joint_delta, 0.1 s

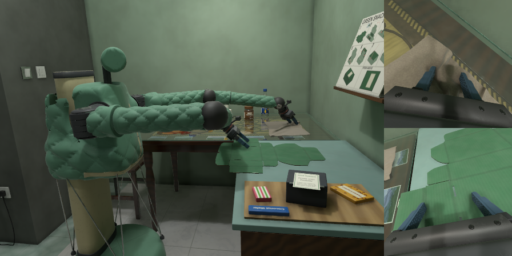R joints 94 4 -103 103 42 -87 105, 744 247 18, 75 0 -66, 0 -100 0, 110. L joints 91 47 -104 43 75 -47 40, 1075 777 17, 55 36 -75, 55 -84 0, 58. Torso joints 461. Base. Camera 754 -1242 463, -21 95 -23, 98 20 -6

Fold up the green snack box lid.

R494501498497502505499500 L498498502497502501497513 B500500500
